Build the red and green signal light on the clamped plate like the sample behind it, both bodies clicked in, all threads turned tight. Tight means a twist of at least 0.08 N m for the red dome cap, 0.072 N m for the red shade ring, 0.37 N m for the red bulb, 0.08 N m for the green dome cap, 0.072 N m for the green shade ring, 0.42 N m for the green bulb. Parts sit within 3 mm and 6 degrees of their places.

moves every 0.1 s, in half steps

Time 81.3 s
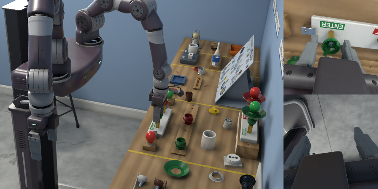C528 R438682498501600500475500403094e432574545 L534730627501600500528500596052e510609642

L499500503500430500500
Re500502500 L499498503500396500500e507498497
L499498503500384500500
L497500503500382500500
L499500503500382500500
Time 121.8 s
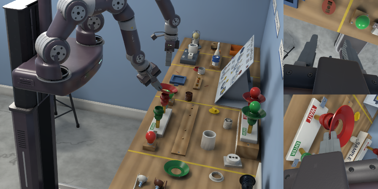C528 R534705655551580532567440543003e479596619 L549702720501600500489500401054e508590702

R497496499
hold
R497496499
hold
hold
hold
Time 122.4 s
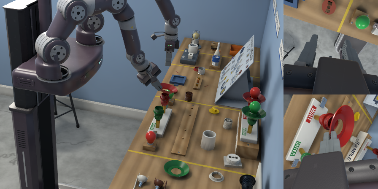C528 R534704655551580532567440543003e479596619 L549702720501600500489500401054e508590702

R500510504
R500522511
R499522509
R498514501
R493504494
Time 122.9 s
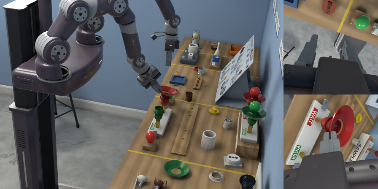C528 R535709656551580532567440543003e481600621 L549702720501600500489500401054e508590702

R488502492
R489508494501500497500
R494514496503498497500
R495512498
hold
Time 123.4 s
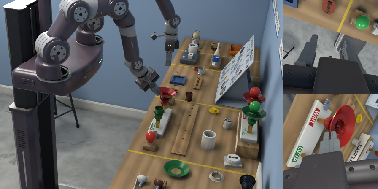C528 R533711656552578534566438542003e481602621 L549702720501600500489500401054e508590702

hold
hold
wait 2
R497510497508500486500
R497520499516500475500
R497518499515500477500
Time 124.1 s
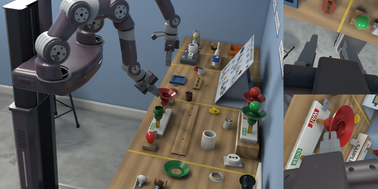C528 R534714655558572538560430539003e482606622 L549702720501600500489500401054e508590702

R495510498508500486500
hold
R497500499501500497500
hold
hold
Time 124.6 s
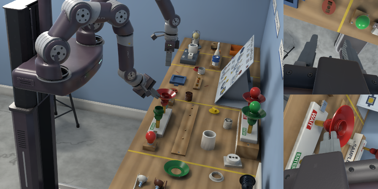C528 R533715655563567540556426536003e482610622 L549702720501600500489500401054e508590702

R497498499500500500510
hold
hold
hold
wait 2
R483482489
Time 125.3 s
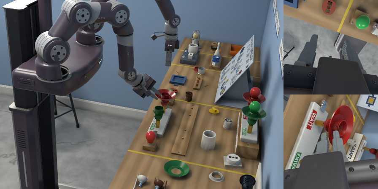C528 R533715655563567540556426536013e482610622 L549702720501600500489500401054e508590702

R472464477500502500500
R478448455501508502500
R494444434499514503500
R503462413498518505500
R505488397498524505500
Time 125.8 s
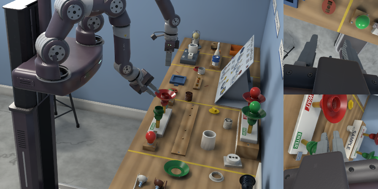C528 R530704639565569533562428531013e479598614 L549702720501600500489500401054e508590702

R504506389498526505500
R503516387496528506500
R504520389498528505500
R502524390498530505500
R500526390498530505500
